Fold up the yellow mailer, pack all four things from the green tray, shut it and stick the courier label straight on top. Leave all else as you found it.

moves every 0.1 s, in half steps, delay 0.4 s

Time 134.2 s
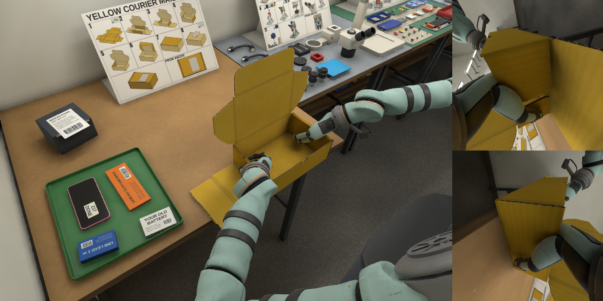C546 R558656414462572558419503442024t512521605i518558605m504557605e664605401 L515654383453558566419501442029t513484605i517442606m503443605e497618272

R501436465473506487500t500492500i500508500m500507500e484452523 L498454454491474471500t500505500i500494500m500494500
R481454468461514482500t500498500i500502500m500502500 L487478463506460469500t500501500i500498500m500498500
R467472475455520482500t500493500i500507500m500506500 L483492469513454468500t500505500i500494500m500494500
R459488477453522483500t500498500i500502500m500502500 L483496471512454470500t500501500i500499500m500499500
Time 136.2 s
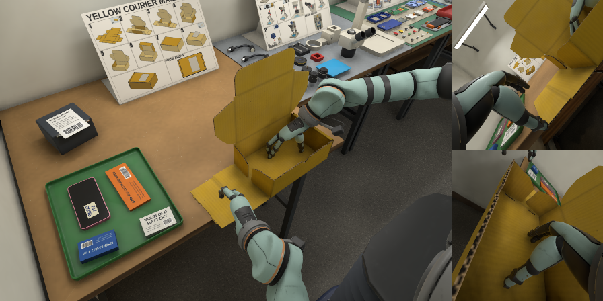C546 R544660399499600501402499479080t513490604i518589604m503582605e638602403 L504649343472584546533554423068t512501605i518420606m503420605e536633232

Rm500516500 L498502501
Rm499517499 L496522507
Rm499515499 L494540513
L492546516
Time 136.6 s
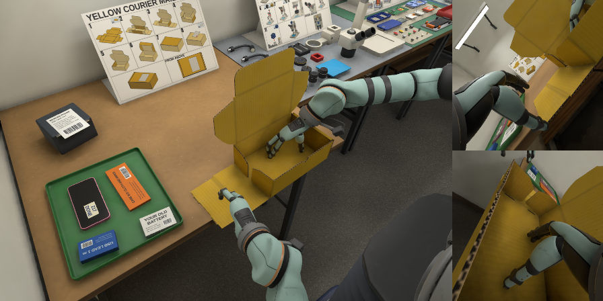C546 R544660400497600501402498479080t513490603i518587605m504583605e638602403 L503650342471584547533555423069t512502605i518420606m503420605e537633232

L489542520500498500500
Ri500502499m500499500 L486526523
Ri500503499m500496501 L483504525
Rt500502501m500493501 L487478517
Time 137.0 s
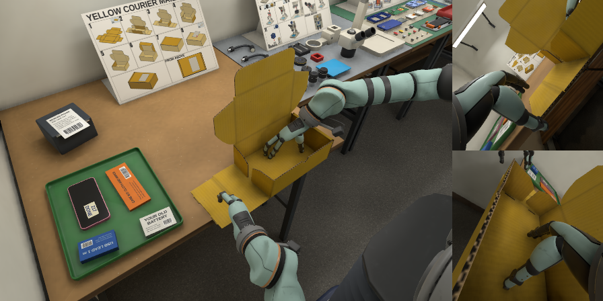C546 R544660400498600500402498479080t513488603i518587605m503599604e638603403 L502656344471584547533555423069t512502605i518420606m503420605e538634234

Rm500491502 L496456507
Rt500503501i500503499m500489502 L503442505502500501500
Rt500504501m500488503 L504436507503500503500
Ri500503499m500486503 L510434511505500505500
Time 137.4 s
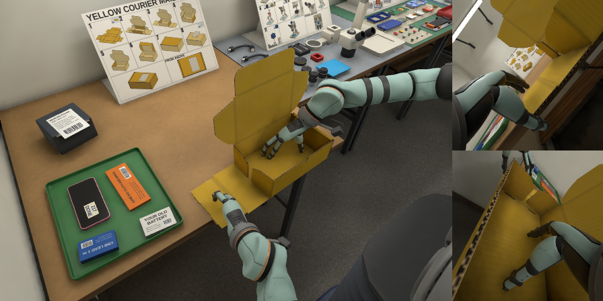C546 R544660400499600500402499479080t513488603i518588605m503601603e638602403 L499661349471584547534555423069t512502605i518420606m503420605e538636239

Rm501484503 L515432514507500506500t500499500
Rt500505502m501483503 L522434520507500506500
Rt500506502i501501500m501481503 L528436526507500506500t500498500
Rm501481503 L535438532507500504500t500497500
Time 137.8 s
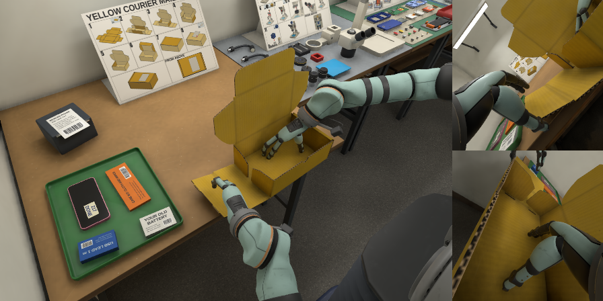C546 R544661399499600500402499479080t513487602i517589604m503599603e638602403 L500648351470582548533556424071t513503605i518420606m503420605e534636240

Rt500507502i501500500m501480503 L542444536507500504500t500496500e514514549
Rt500507502i500499500m501480503 L548454539507500506500t500496500
Rt500507502m500479503 L551460540507498504500
Rt500508502 L555470541508492500500e537514555
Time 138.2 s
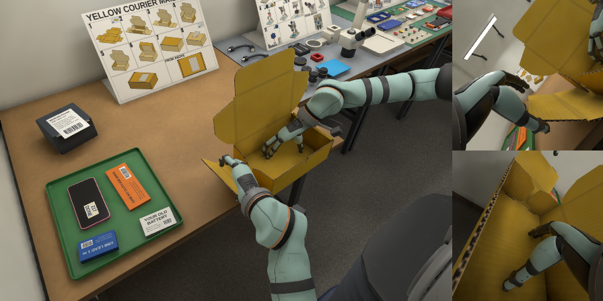C546 R543660399498600501402499479080t513487602i518591603m503596603e638602403 L505634356466579552531561427072t513504604i517420606m503420605e535638246

Rt500508502i500499500m500479503 L554478539509490498500t501497501e527508548
Rt500508502 L533486525506494500500e513504528
Rt500508502m501480503 L510494509502498501500t501499501e504500509
Rm501480503 Le499500502
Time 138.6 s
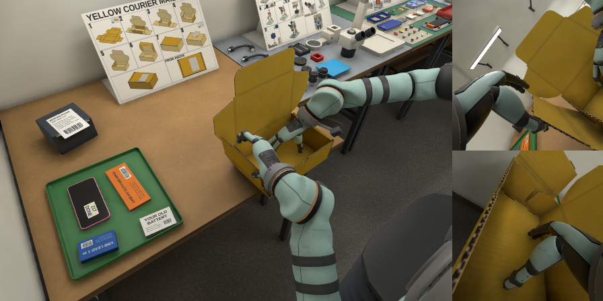C546 R543660399498600501402498479080t513489603i518590604m503593604e638602403 L515624364463575556530566431069t512502604i517420606m503420605e541641258

Rt500507502i500500501
Rm500481503 Lt502500500
hold
Rt501505501
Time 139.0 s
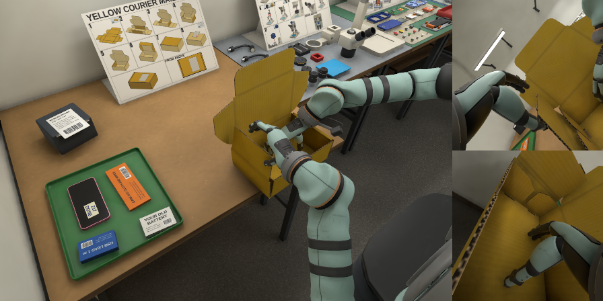C546 R543660399498600501402498478080t513492604i518589604m504590604e638602403 L521622369461573556533568435068t512500605i517420606m503420605e545642264

Lt501501500
Rt501504501
Rt501503501
L502498501t501501500
Rt501502500
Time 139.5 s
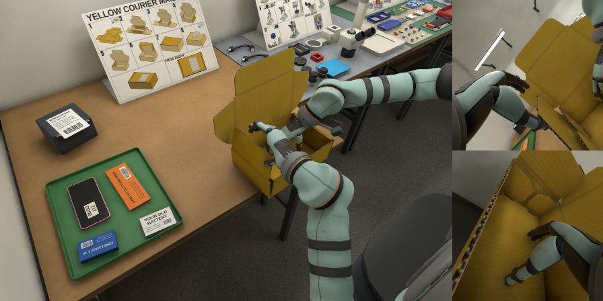C546 R543660399497600501402498478080t513493604i518589604m503589606e638602403 L521622368461573556533568435068t513501605i517420606m503420605e545643264

hold
Rt501501500m501482502
hold
Rt501501500m501483502 Lt501501499
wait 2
Rt501501500
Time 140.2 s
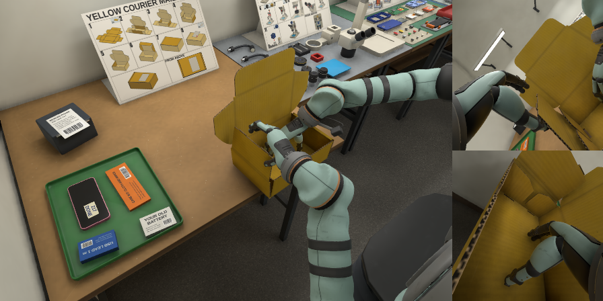C546 R543660399497600501402497478080t513492604i518589604m504589606e638602403 L521622368461573556533568435069t513502605i517420606m503420605e545643264

Rt501501499 Lt501501500
Rt501502500
Rm500483501
hold
Rm500484501
Lt501500501
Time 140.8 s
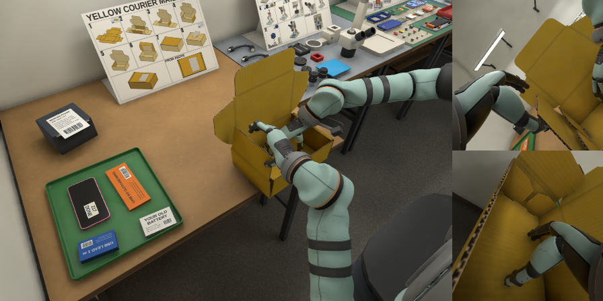C546 R543660399497600501402497478080t513492603i518589604m504589606e638602403 L521622368461573556533568435070t513502604i517420606m503420605e545643264

hold
hold
hold
hold
Rm500485502
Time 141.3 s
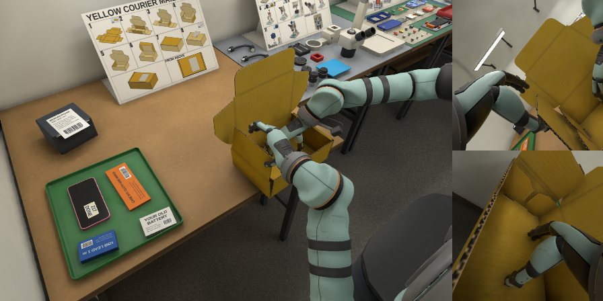C546 R543660399497600501402498478080t513492603i518589604m503589605e638602403 L521622368461573556533568435070t513503604i517420606m503420605e545643264

Lt501499500
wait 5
Lt501499500
Lt501499499
hold
Rm501486503
hold
hold
Rt501502500
Lt501500501
Rm500486502
hold
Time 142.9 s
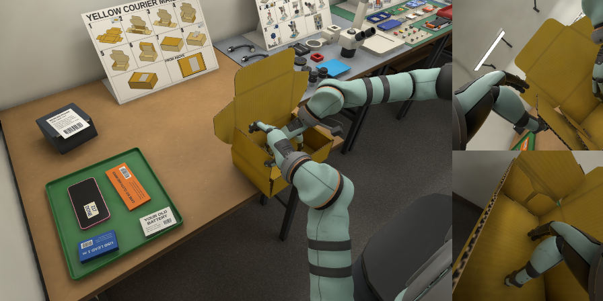C546 R543660399497600501402498478080t513493603i518589604m504589605e638602403 L521622368461573556533568435069t513501604i517420606m503420605e545643264

hold
hold
Lt500501500
Rt501502501m500485501
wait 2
Lt501500500
Rm500486502
hold
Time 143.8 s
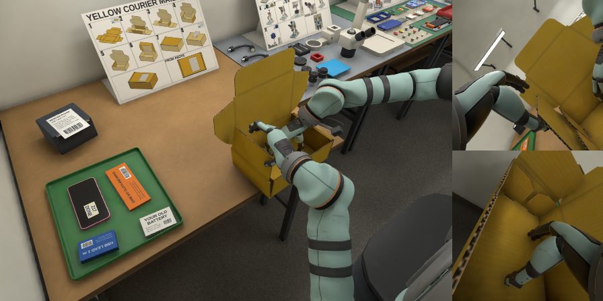C546 R543660399497600501402497478080t513493603i518589604m504590606e638602403 L521622368461573556533568435070t513502605i517420606m503420605e545643264

Rt501502500
hold
Rm500486502
hold
Rm500486502 Lt501499500
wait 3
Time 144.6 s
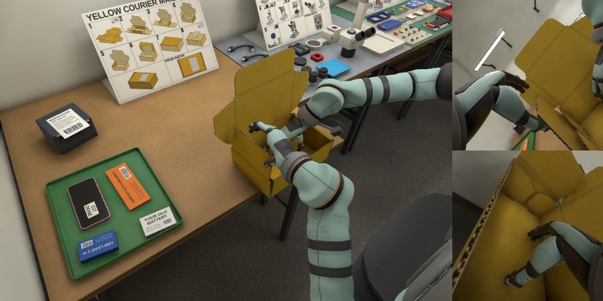C546 R543660399498600501402498478080t513493603i518589604m503590605e638602403 L521622368461573556533568435070t513502604i517420606m503420605e545643264

hold
hold
hold
Rm500487503 Lt501500500
hold
hold
hold
hold
hold
hold
Rm500486502
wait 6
Lt502500501
hold
hold
Rm501487501
Lt501499500
Lt500499499
hold
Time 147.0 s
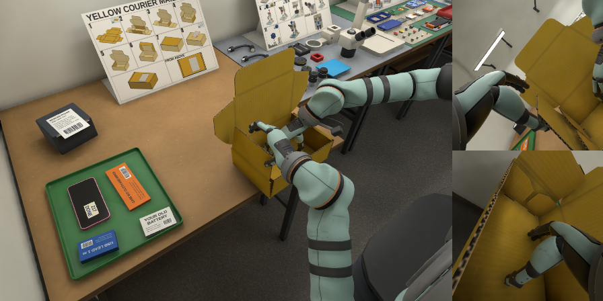C546 R543660399497600501402498478080t513493603i518589604m503590605e638602403 L521622368461573556533568435070t513502605i517420606m503420605e545643264

hold
hold
hold
hold
Rm500487503 Lt500501500
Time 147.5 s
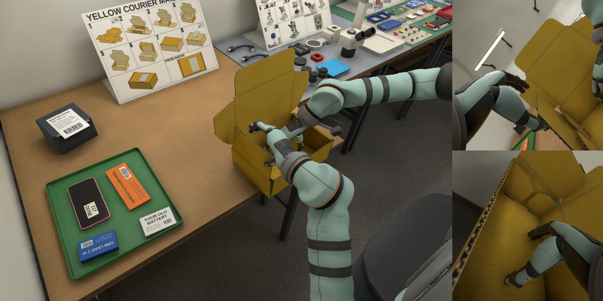C546 R543660400498600501402498478080t513493603i518589604m504590605e638602403 L521622368461573556533568435069t513501604i517420606m503420605e545643264

hold
hold
hold
Rm500486502
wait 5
Lt501500501
hold
hold
Lt501499500
hold
hold
Lt501499500
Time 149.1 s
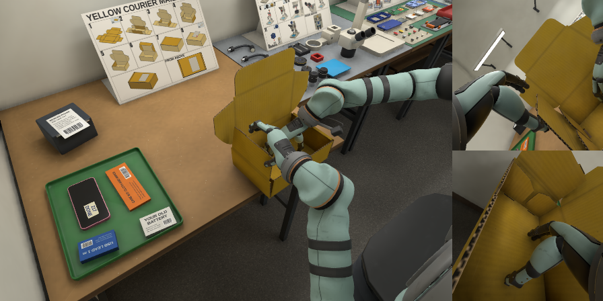C546 R543660399498600501402498478080t513493603i518589604m504590605e638602403 L521622368461573556533568435071t513503605i517420606m503420605e545643264

hold
hold
Rt500502500
hold
hold
hold
Rm500486503
Lt501500500
Lt501500499
hold
Rm500486502
hold
hold
hold
Lt501500501
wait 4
Rm500486501
hold
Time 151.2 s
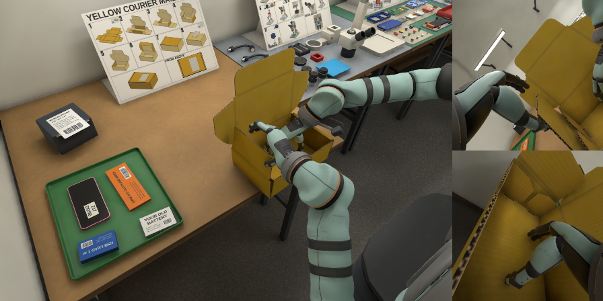C546 R543660399497600500402497478080t513493603i518589604m503590606e638602403 L521622368461573556533568435070t513502605i517420606m503420605e545643264

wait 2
L491504494500486484500t500499500i500501500e506502508
L481508487500472469500t500491501i500504501m501503500e514502518
L477510486499468465500t500477500i500513501m501508500e516502525
L477510484500468463500t501472498i500517500m500510499e515500529
L477510484498470462500t502465493i500523498m500513499e511500530
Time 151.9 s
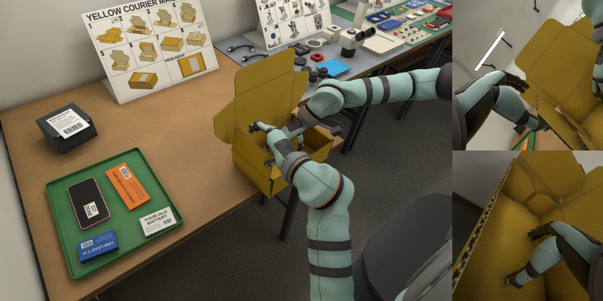C546 R543660399498600501402498478080t513493603i518589604m503590605e638602403 L521622368461573556533568435070t513502605i517420606m503420605e545643264

Rm500486503 L479512486497478466500t503468488i500524494m500518497e498498524
L491518494497504479500t499519501i500493499m500501501e451496489
L501524502498532493500t499526504i500492501m500502501e412488456
L506524508498546501500t498539505i500484502m500493502e405480446
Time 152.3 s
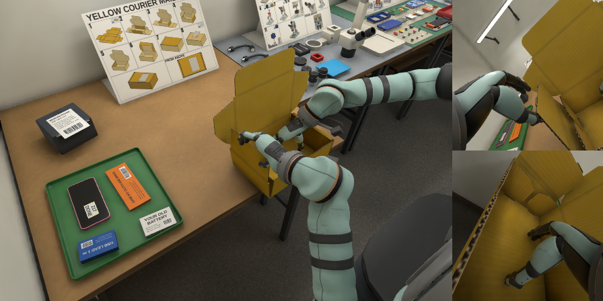C546 R543660399498600501402498478080t513493603i518589604m503590605e638602403 L516625365470582549563556446043t513484605i517431607m504426605e548643269

L508522510501550502500t500525499m500497500
Rt501501501 L504518509506550502500t500512499
L499514510509548498500t500497500i500497500
L497512512511548497500t500491501m500499500
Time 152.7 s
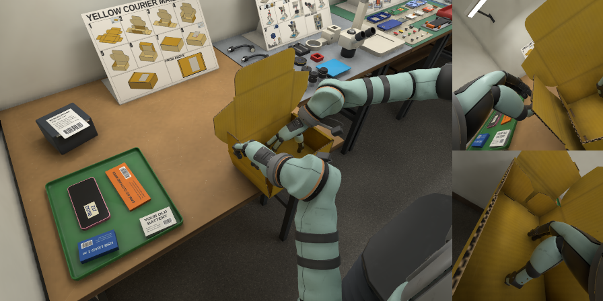C546 R543660399498600500402498478080t513494603i518589604m503590605e638602403 L514629363483587547572543446018t513470602i518443604m504436604e539642267

Rt501501500m500487502 L497510512513548497500t500495501i500501500m500501500
L497510512515548498500t501485500i500510499m500505499
L498510514515548500500t500498500i501499500m500498500
L499512518515546506500i501496500
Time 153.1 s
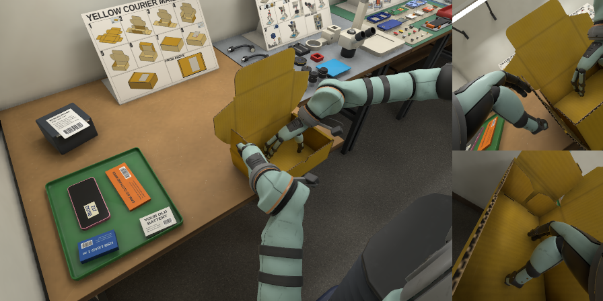C546 R543660399497600501402498478080t513493603i518589604m503589605e638602403 L516634366502585552544546423055t513499604i517432605m504432605e519634256

Rm500488502 L500514523515544512500m500496501
L501516527515540521500t500504500i501492500m500497500
L500518531514536526500t500502500
L503516530510532534500i500493500
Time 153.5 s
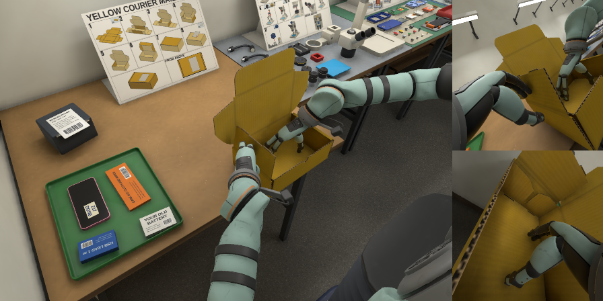C546 R543660399497600501402498478080t513493603i518589604m503589605e638602403 L516637369523580556515554417039t513487605i517437605m504434605e498617253

L507514529504526540500t500499500i500496500m500501500
Rm501489502 L510512525497518545500i500498500
L511512521492510547500t500497500i500502500m500503500
L512514518489504549500t500496500i500503500m500501500
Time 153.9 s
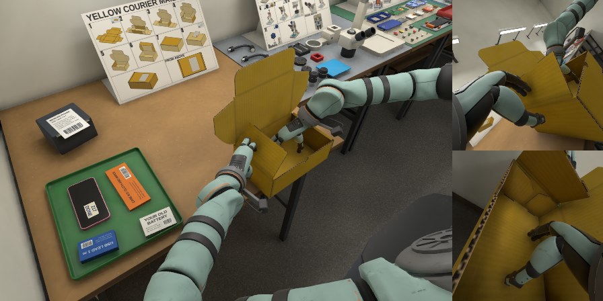C546 R543660399497600501402498478080t513493603i518589604m503589605e638602403 L516641374528577557483563424050t513492605i518430605m503429605e482595267

L511514513487500548500t501486498i500511500m500504499
L506514508486504546500t502473494i499519498m500509498
L502516507484510543500t502470492i499522497m500511498e496468547
L501522504482518539500t501483496i500514498m500506499e494448561
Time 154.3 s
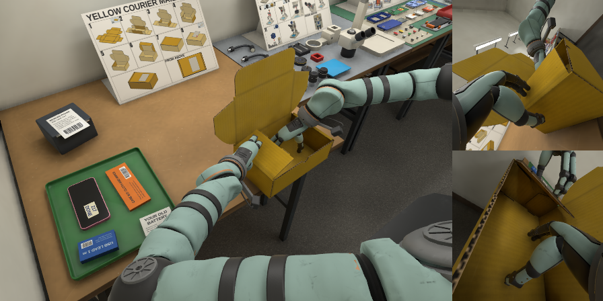C546 R543660399497600501402498478080t513493603i518589604m503589605e638602403 L516644379510583554453552428050t513491605i518426605m504430605e480589277

Rm500489501 L501530502479524534500t502482494i500516496m500508499
L500534500486524529500t503482494i500514496m500508499
L501532496493522525500t504482494i500512497
Rm501490502 L501524496496514515500t504482494i500511498
